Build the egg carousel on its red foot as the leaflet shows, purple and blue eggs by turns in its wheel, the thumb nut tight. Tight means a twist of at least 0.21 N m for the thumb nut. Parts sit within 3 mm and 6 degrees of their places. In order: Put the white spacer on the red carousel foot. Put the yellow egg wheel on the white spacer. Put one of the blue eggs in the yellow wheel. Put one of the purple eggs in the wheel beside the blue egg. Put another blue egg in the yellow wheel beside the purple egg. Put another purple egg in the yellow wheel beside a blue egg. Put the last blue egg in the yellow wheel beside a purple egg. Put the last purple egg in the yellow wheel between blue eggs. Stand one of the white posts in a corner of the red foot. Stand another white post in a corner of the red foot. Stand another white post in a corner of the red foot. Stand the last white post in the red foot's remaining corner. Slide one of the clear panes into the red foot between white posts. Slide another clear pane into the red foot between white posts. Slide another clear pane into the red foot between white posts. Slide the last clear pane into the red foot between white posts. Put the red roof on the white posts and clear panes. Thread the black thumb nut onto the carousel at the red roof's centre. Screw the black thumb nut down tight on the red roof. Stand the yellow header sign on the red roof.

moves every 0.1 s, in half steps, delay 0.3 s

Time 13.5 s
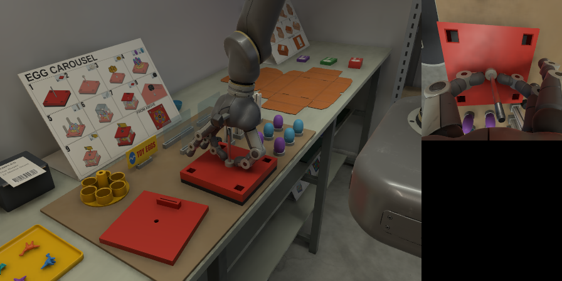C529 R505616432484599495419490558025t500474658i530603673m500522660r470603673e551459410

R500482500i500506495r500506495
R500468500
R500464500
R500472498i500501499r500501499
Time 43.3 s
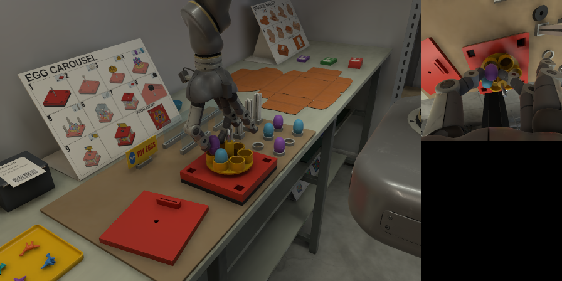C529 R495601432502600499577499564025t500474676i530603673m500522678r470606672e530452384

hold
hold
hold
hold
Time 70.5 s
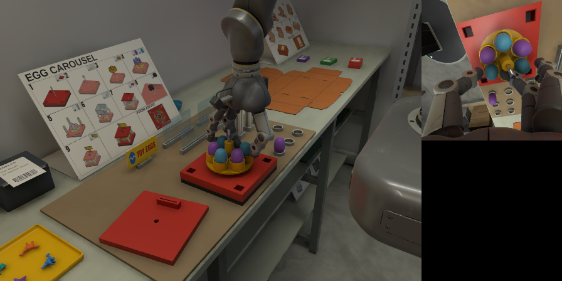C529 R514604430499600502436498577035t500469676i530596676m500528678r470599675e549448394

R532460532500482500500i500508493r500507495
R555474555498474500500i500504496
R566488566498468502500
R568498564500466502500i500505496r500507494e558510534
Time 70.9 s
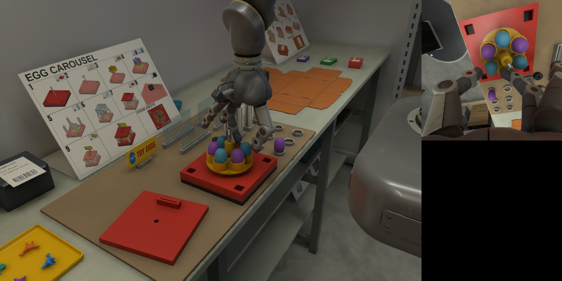C529 R515599431499600502434498575037t500469676i530620661m500529678r470612667e552446392

R564508562500468500500i500505496r500506494
R560518560500468500500
R549534549500472502500i500503497
R536546534502478502500
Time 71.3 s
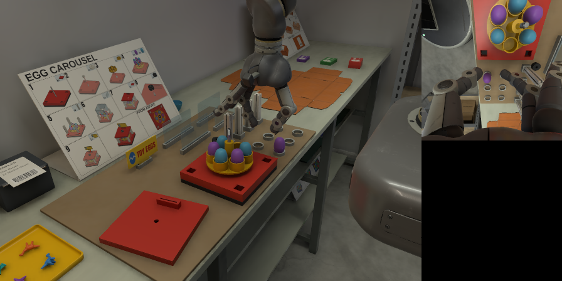C529 R529595444498600502418497558037t500469676i530620661m500529678r470620661e564446397

R519544517502484500500
R506534508502490500500r500501500
R502520502
hold
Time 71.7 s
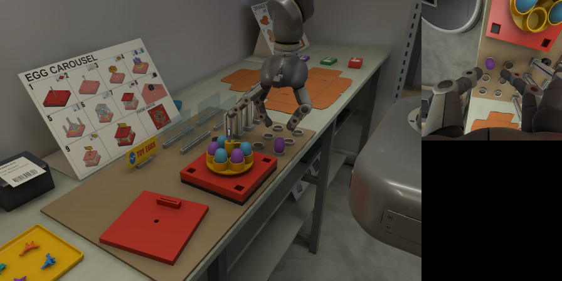C529 R540602455497600501408497539037t500469676i530624657m500529678r470624657e572452407

hold
hold
R500518500
R500536500
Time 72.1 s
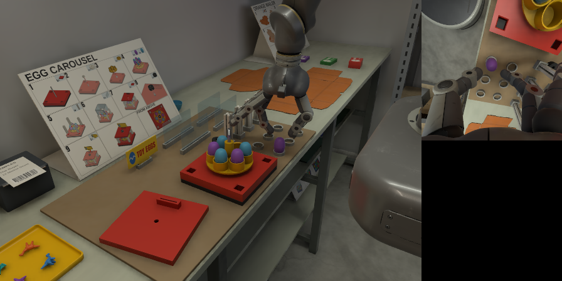C529 R541607456496600501406496535037t500469676i530625657m500529678r470625656e572455410

R500538500
R500528500
R500514498
hold
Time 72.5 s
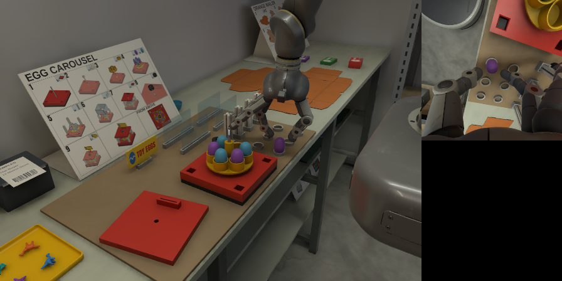C529 R541611455497600501406496535037t500469676i530625657m500529678r470625657e571457413

R500500500
hold
Rt500505500m500495500
Rt500506500
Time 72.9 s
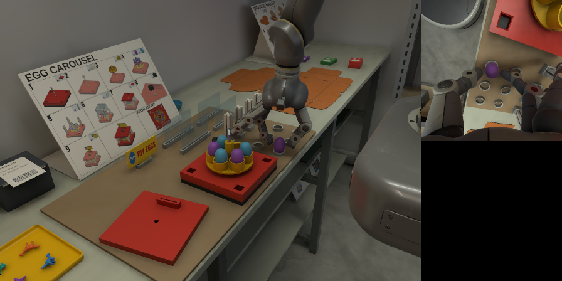C529 R540615456497600501406496535037t500469676i530625657m500529678r470625657e570459415

Rt500506500m500495500
Rt500506500m500494500
Rt500506500m500494500
Rt500502499i500499501m500497499
Rt500504498i500495504m500492497r500497502
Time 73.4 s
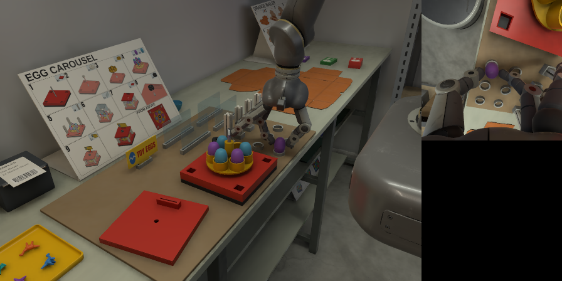C529 R541615456497600501406496535027t500474676i530625657m500524678r470625657e570459415

Rt500506498i500493506m500490496r500492507
R500498500t500506498i500492506
R500492500t500507498i500492506m500490497r500492506
R500482500i500492506r500492506
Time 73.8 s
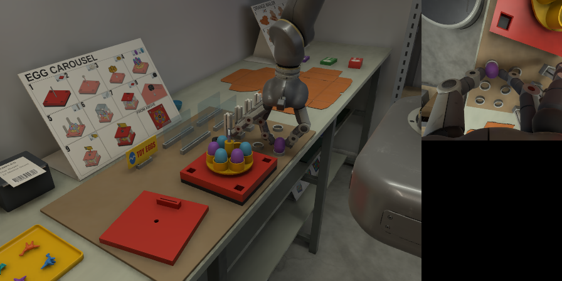C529 R541615456497600501406496535024t500475676i530623658m500523679r470624658e570459415

R498466498i500492505r500492506
R494448496500504500500i500492505r500492505
R483434489500508500500i500492505
R467426482498510500500i500492505
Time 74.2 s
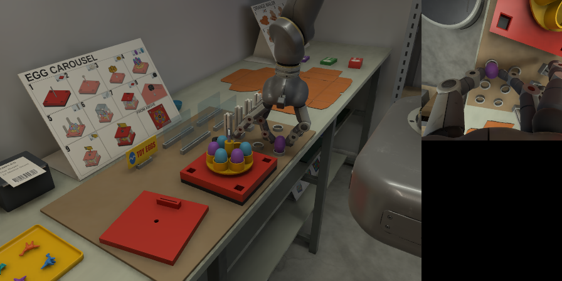C529 R540613456496600501406496535023t500476676i530614666m500522678r470614666e570458414

R448436471498512500500i500492505r500494503
R434454464500512500500i500492504r500493504
R423472459500512500500
R421484457498510500500r500495502
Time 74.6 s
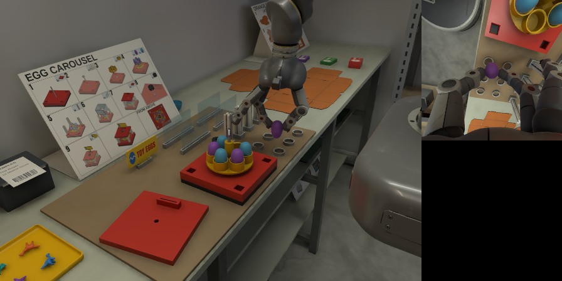C529 R537599453496600502408496540023t500476676i530604672m500522678r470606671e571450404

R427496458498510500500
R438504466500508500500
R459514478500504502500i500498501r500498501
R479522489500502502500
